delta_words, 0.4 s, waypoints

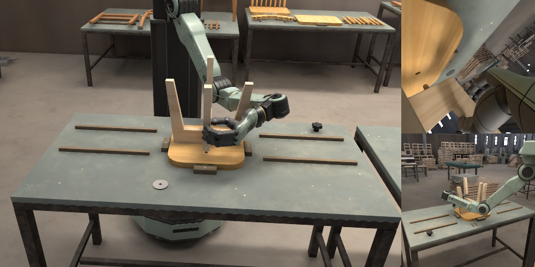R 41 603 1119, -99 -4 13, -13 38 -91, 36, tips 19 30 148, 28 88 150, 6 83 151, -16 80 145. Base. Camera 753, 1 49 87, 100 -2 0

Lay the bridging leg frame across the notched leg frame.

R down 7 away 2 tipnear 1 close 15t494528491i499483496m500488495r500500500 B500500500
